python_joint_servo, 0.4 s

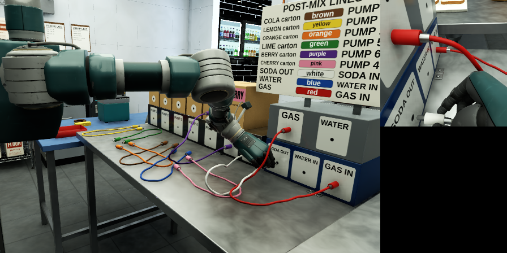R joints 93 17 -122 74 -128 83 -4, 714 -152 875, 64 -3 -77, -5 -100 0, 4, tips 14 32 125, 16 58 126, 7 45 63, -10 43 55, -22 42 50. Torso joints 658. Base. Camera 47 -753 1195, 50 84 -23, 86 -50 3
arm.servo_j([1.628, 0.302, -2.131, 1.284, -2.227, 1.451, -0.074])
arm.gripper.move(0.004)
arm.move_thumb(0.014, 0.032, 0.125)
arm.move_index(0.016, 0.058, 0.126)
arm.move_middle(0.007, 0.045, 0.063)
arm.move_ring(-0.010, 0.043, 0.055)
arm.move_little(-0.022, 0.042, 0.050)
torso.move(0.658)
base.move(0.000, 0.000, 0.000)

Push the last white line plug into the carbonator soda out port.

arm.servo_j([1.625, 0.294, -2.128, 1.268, -2.226, 1.447, -0.081])
arm.gripper.move(0.000)
arm.move_thumb(0.016, 0.046, 0.120)
arm.move_index(0.018, 0.044, 0.121)
arm.move_little(-0.021, 0.041, 0.051)
